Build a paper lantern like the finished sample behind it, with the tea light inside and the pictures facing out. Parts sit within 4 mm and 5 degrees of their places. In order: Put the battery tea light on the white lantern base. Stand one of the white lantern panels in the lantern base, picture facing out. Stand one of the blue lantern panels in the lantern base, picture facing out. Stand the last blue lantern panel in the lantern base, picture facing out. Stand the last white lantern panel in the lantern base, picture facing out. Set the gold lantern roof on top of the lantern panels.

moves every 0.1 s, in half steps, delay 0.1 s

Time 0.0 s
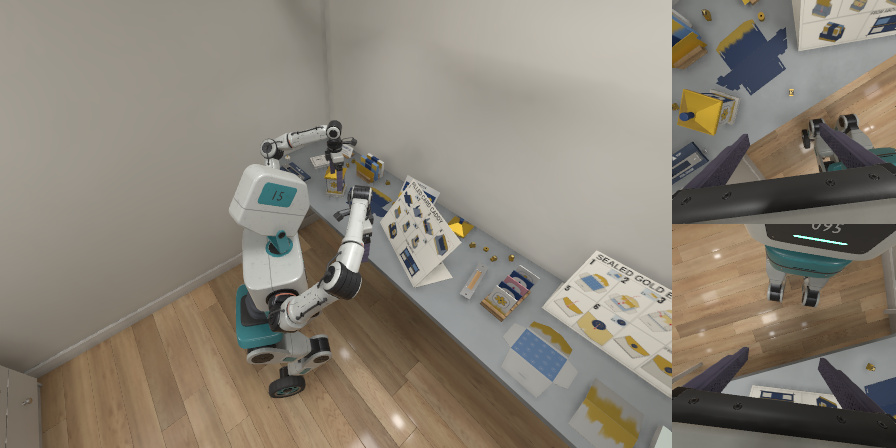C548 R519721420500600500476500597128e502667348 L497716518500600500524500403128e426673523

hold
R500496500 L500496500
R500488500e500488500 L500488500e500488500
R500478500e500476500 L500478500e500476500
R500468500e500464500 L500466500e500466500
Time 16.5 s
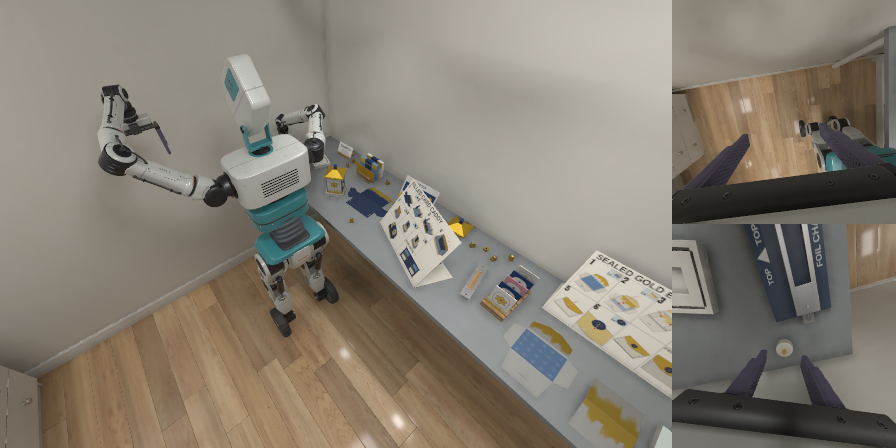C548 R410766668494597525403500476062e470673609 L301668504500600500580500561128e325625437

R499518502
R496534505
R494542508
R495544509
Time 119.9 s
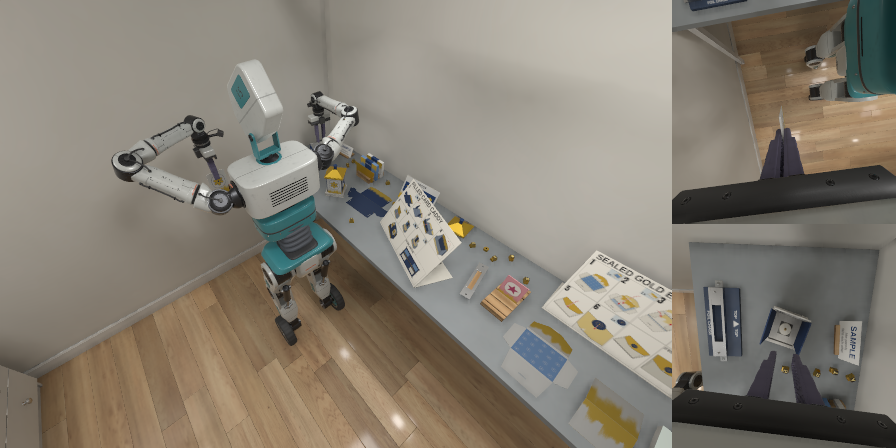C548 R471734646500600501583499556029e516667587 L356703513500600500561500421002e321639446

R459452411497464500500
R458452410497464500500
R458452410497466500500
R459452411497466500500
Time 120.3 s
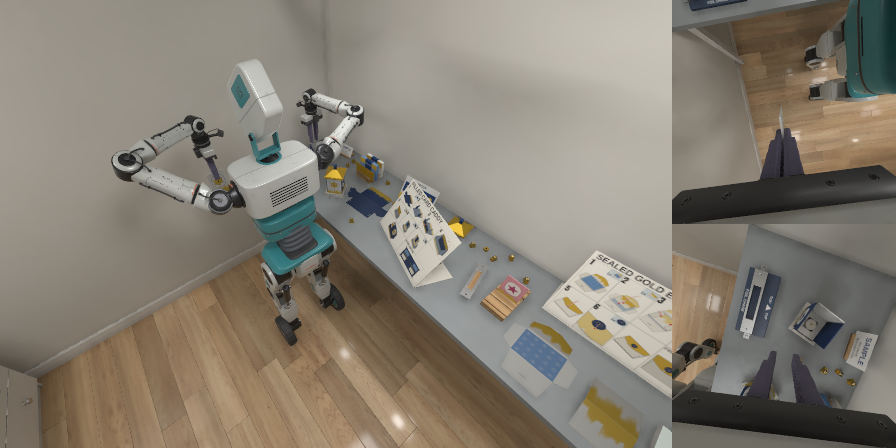C548 R462723627500600501565499576029e522665583 L356703513500600500561500421002e321639446

R461456415497466500500
R469464431497472500500
R477474449497480500500
R487486472497490500500
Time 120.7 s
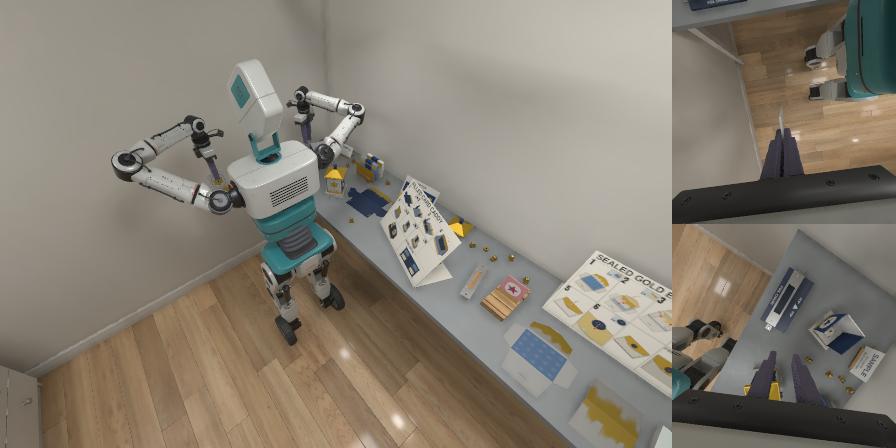C548 R455714611500600501547499588029e523663582 L356703513500600500561500421002e321639446

hold
R499500499
hold
hold
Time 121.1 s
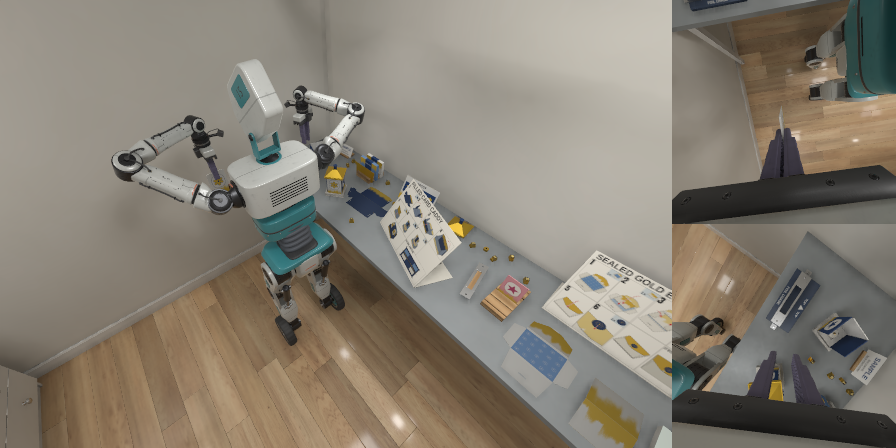C548 R453713608500600500545500590029e522662582 L356703513500600500561500421002e321639446

hold
B500500498
B500500493
B500500486
B500500479
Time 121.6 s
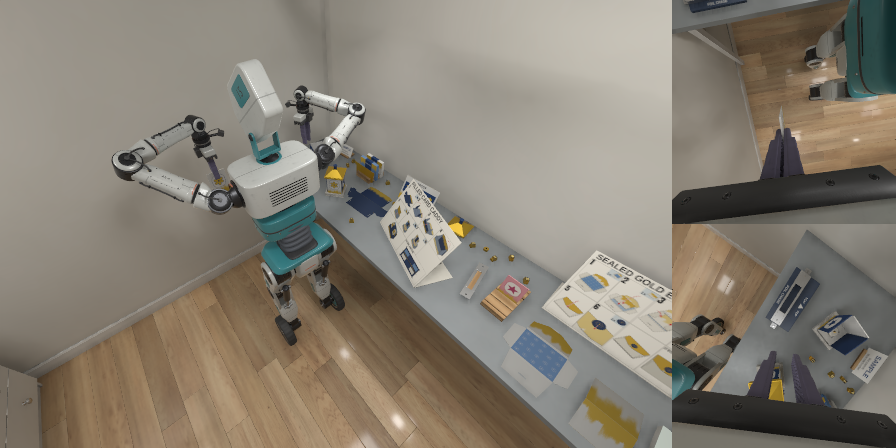C548 R455713608500600500546500589029e523662581 L357703514500600500560500420002e321639447

B500500471
R503500500 L502500501 B500500464
B500500457
B500500451
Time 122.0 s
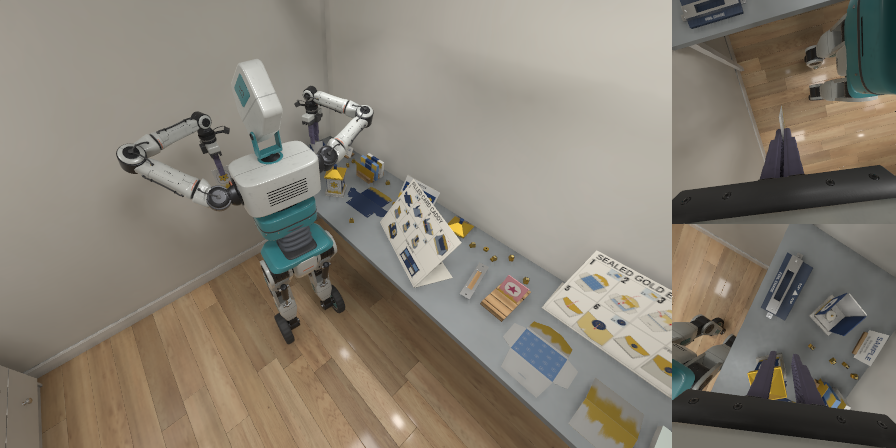C548 R468713606500600500554500584029e532662574 L361703522500600500552500414002e319639458

B500500445
B500500440
B500500435
B500500431
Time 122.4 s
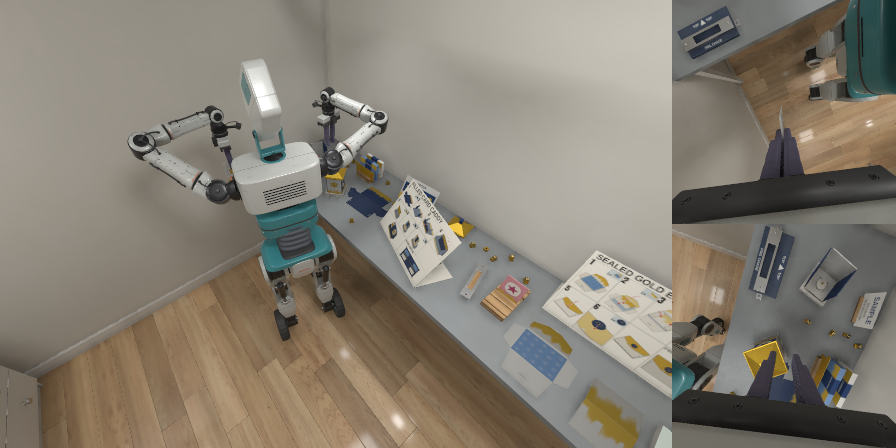C548 R491713600500600500568500574029e548662558 L371703535500600500536500407002e319639478

R503500499 B500500427
L502500501 B500500423
B500500420
B500500419
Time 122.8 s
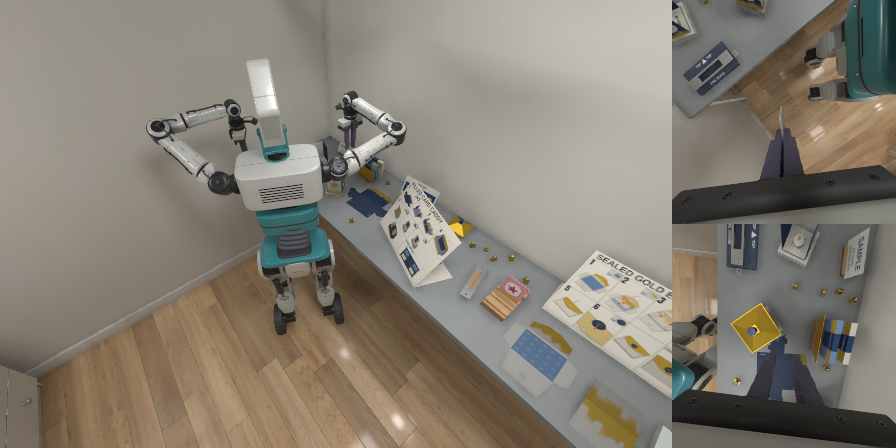C548 R519713585500600500583500556029e564662533 L388703550500600500514500401002e324639505

B500500418
B500500417
B500500417
B500500418
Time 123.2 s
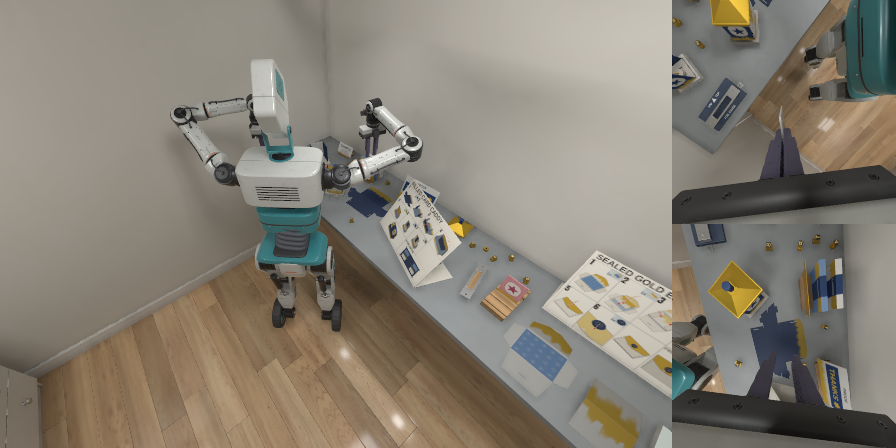C548 R545713562500600500594500534029e576662500 L409703561500600500489500401002e336639534

B500500419
B500500421
B500500424
B500500428
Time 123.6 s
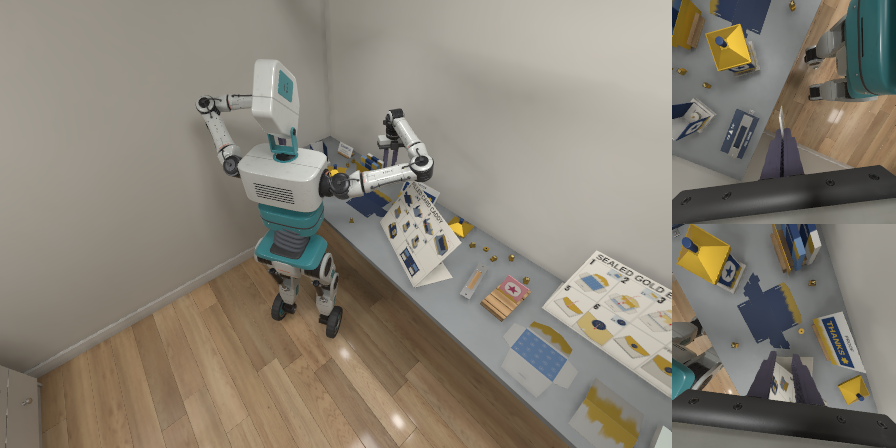C548 R565713534500600500599500510029e579662466 L432703566500600500465500406002e355639558

B500500432
B500500436
B500500441
L498500501 B500500446
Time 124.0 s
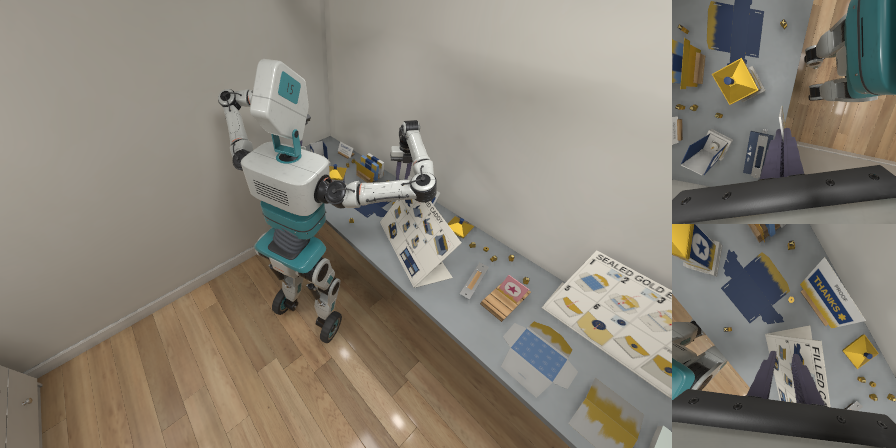C548 R575713508500600500599500490029e575662438 L452703566500600500447500415002e375639575

R499500503 B500500452
B500500459
B500500466
B500500473
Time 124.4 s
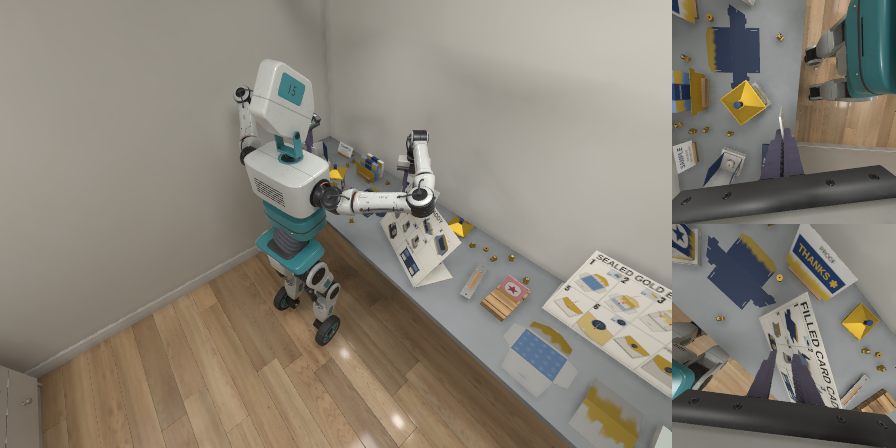C548 R579713490500600500597500476029e568662419 L465703564500600500436500423002e391639583

B500500480
B500500487
R500500503 L498500501
hold
